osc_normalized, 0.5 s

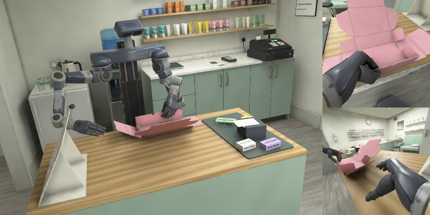R 484 -303 922, -12 79 -61, 85 40 34, 96, tips 15 -10 124, 21 102 125, 4 104 125, -13 105 122, -27 102 104. L 427 92 914, -15 -57 -81, -99 3 16, 0, tips 17 -40 122, 18 -52 123, 4 -54 123, -12 -54 121, -27 -54 109. Base. Camera 1929 -312 1555, -90 24 -35, 29 95 -8

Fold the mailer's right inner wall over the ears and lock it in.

[0.000, 0.000, 0.000, 0.000, 0.000, 0.000, -1.00, 0.000, 0.000, 0.000, 0.000, 0.000, 0.000, 0.000, 0.000, 0.000, 0.000, 0.000, 0.000, 0.000, 0.000, 0.000, -0.144, 0.027, 0.000, -0.006, 0.006, -0.008, 1.00, 0.000, 0.000, 0.000, 0.000, 0.000, 0.000, 0.000, 0.000, 0.000, 0.000, 0.000, 0.000, 0.000, 0.000, 0.000, 0.150, -0.027, 0.006]
